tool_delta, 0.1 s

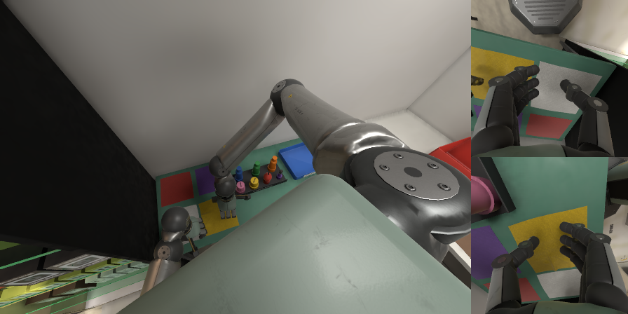R -39 760 254, -1 100 0, 13 0 -99, 34, tips 0 -26 145, 23 25 146, 0 25 146, -23 25 147. L -176 735 138, -1 100 2, -89 0 -46, 35, tips 0 27 145, 23 -25 147, 0 -25 147, -23 -25 147. Base. Camera 806, 0 82 58, 100 0 0

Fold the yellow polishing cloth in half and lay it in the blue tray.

R503499502500500486501t500500500i500500500m500500500r500500500 L487492503501499540499t500499500i500500500m500499500r500499500
